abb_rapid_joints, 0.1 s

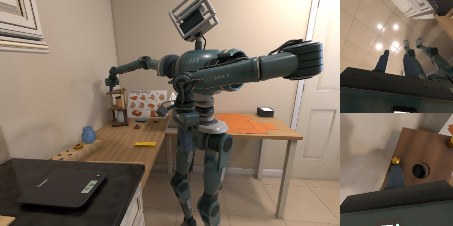R joints 33 102 -59 53 -97 52 56, 211 -891 324, 0 -61 -79, -100 2 -1, 0. L joints 107 66 -114 123 92 -80 36, 370 276 270, -1 0 -100, -35 -94 0, 37. Torso joints 503. Base. Camera 727 672 536, -58 -77 -28, -79 61 -3
T_ROB_R: MoveAbsJ [33.3,101.9,-58.6,52.7,-97.4,51.6,56.3], vmax, fine, tool0;
T_ROB_R: g_MoveTo 0.0;
T_ROB_L: MoveAbsJ [107.4,65.7,-114.1,123.2,91.8,-79.8,35.6], vmax, fine, tool0;
T_ROB_L: g_MoveTo 36.9;
Set_torso [503.2];
Set_base [0.0,0.0,0.0];

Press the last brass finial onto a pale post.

T_ROB_R: MoveAbsJ [33.3,98.3,-58.2,48.4,-96.5,52.0,53.2], vmax, fine, tool0;
T_ROB_L: MoveAbsJ [107.6,64.7,-113.8,123.1,92.1,-80.2,36.5], vmax, fine, tool0;
Set_torso [501.9];
Set_base [0.1,0.1,0.0];
